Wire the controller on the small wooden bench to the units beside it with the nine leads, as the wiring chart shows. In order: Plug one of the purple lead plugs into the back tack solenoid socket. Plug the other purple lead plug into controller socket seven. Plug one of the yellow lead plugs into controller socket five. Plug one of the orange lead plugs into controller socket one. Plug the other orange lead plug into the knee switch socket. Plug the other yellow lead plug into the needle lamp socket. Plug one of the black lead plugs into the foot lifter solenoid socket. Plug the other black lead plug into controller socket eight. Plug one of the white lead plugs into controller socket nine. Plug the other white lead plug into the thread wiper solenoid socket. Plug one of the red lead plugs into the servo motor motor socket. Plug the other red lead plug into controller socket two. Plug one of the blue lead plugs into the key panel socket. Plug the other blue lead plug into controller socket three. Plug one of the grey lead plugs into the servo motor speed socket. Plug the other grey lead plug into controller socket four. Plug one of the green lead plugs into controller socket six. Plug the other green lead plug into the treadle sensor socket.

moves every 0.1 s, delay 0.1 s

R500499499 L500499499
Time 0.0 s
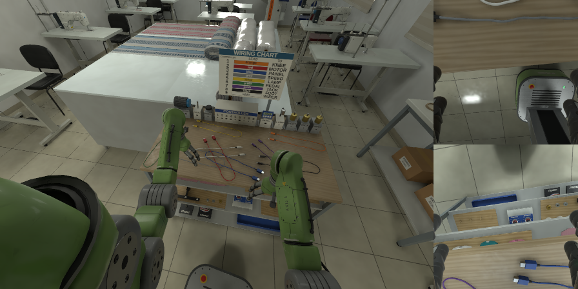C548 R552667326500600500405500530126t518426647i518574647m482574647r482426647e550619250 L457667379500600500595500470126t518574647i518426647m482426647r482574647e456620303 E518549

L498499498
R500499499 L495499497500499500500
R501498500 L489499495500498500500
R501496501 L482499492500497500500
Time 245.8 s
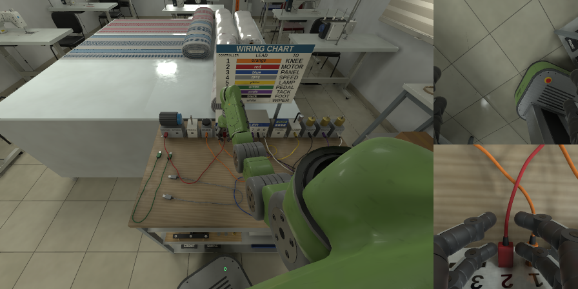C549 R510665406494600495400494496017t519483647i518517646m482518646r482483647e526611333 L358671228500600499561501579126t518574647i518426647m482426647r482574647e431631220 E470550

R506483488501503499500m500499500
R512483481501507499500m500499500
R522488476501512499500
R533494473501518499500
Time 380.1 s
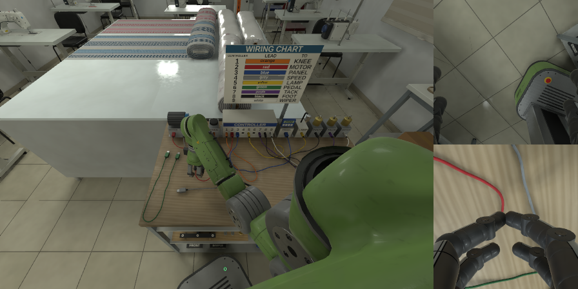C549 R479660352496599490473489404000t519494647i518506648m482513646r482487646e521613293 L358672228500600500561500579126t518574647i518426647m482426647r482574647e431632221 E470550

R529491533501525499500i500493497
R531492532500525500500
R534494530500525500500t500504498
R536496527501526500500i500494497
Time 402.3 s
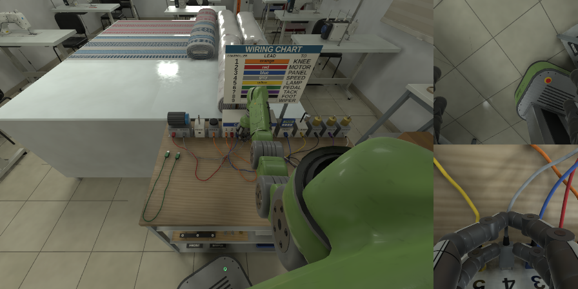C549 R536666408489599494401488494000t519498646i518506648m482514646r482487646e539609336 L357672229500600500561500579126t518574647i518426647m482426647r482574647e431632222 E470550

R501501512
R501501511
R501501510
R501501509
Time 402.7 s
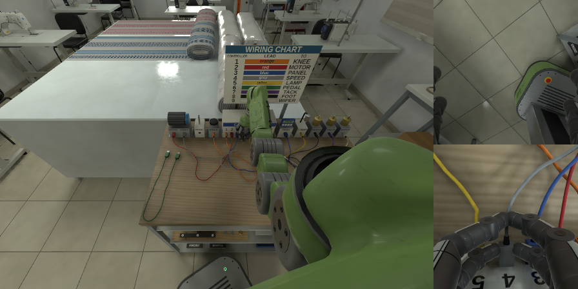C549 R536666410488599494401488495000t519498646i518506648m482514646r482487646e539608338 L358672229500600500561500579126t518574647i518426647m482426647r482574647e431632222 E470550

R501501506
R501501503
R501501499
R501501497
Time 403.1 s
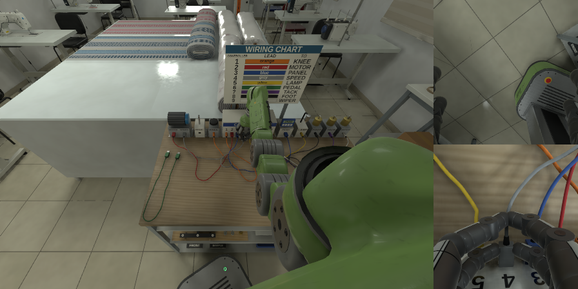C549 R536666409489599494401488495000t519498646i518506648m482514646r482487646e539609336 L358672229500600500561500579126t518574647i518426647m482426647r482574647e431632222 E470550

R500500497
R500500497
hold
hold
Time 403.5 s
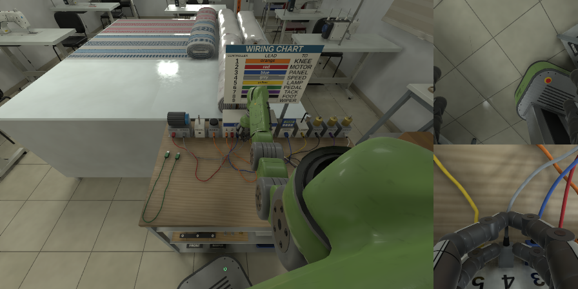C549 R536666407489599495401488494000t519498646i518506648m482514646r482487646e539610333 L358672228500600499561501579126t518574647i518426647m482426647r482574647e431632220 E470550

Ri500459469r500538476
Rt500519488i500469479m500469484r500530484
Rt500501496i500490493m500487495r500513495
Rt500488500i500507498m500501500r500499500
Rt500488500i500510499m500502500r500497500
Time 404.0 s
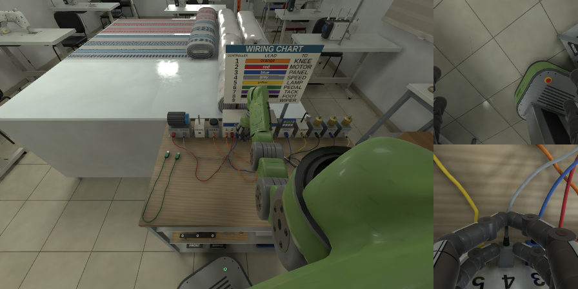C549 R536666407489599495401488494000t519495646i518506647m482514646r482486646e539610333 L358672228500600499561501579126t518574647i518426647m482426647r482574647e431632220 E470550

Ri500512500
Ri500507501
Ri500502501r500498501
hold
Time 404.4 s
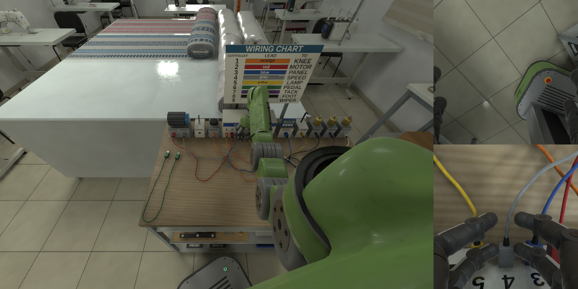C549 R536666407489599495401488494016t519484646i518517647m482516646r482485646e539610333 L358672228500600499561500579126t518574647i518426647m482426647r482574647e431632220 E470550

R501499498
R501496498m500501501r500498501
R502490497500500499500m500501501
R501485494
R495483489501501499500r500501500
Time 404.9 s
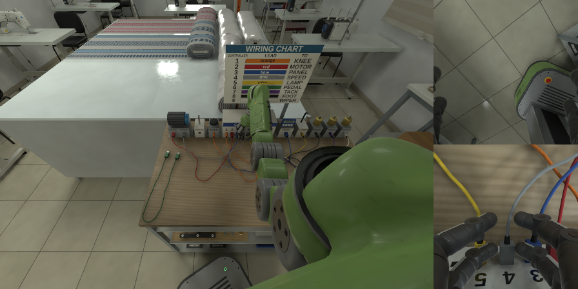C549 R537663406489599495401489494016t519484646i518516647m482517647r482483647e539610333 L358672228500600499561501579126t518574647i518426647m482426647r482574647e431632220 E470550

R488485484501501498500m500499500
R477489482501501497500
R467494481501502497500
R459499482501503498500
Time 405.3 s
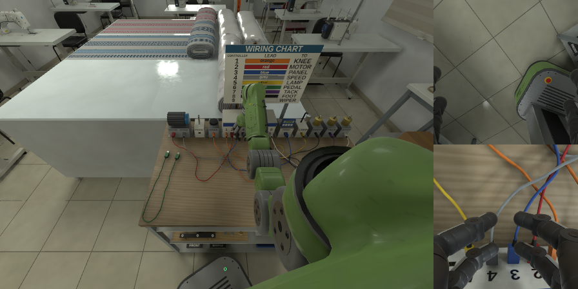C549 R529658400493600498400493496016t519484646i518516647m482516647r482484647e536612327 L358672228500600499561501579126t518574647i518426647m482426647r482574647e431632220 E470550

R454502484501503499500
R452502486500503499500
R452502486500503500500
R453502486501503500500
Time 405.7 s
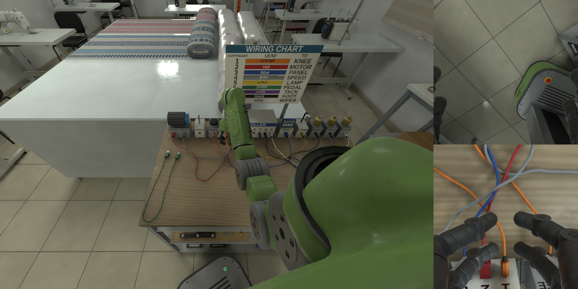C549 R509658393495600499400495501016t519484646i518516647m482516647r482484647e527617321 L358672228500600499561501579126t518574647i518426647m482426647r482574647e431632221 E470550

R454502485501503499500
R453502485501503499500
R453502486501503500500
R453501486501503500500
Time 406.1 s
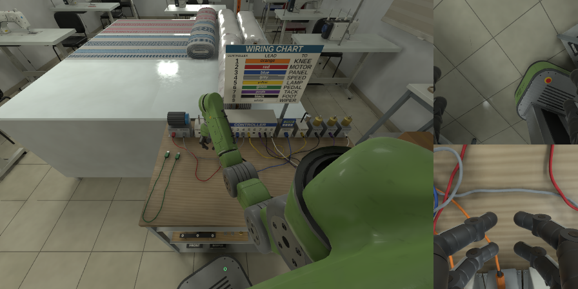C549 R488660387497600501400497505016t519484646i518516647m482516647r482484647e518619318 L358672228500600499561501579126t518574647i518426647m482426647r482574647e431632221 E470550

R453501486501503499500
R453502486501503499500
R454502486500504500500
R455502486501503500500
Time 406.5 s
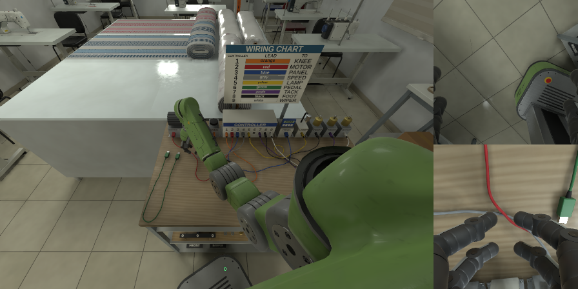C549 R468661381499600503401499510016t519484646i518516647m482516647r482484647e508619316 L358672228500600499561501579126t518574647i518426647m482426647r482574647e431632220 E470550

R457503487501503499500
R464504489
R473506491501502500500
R484506494
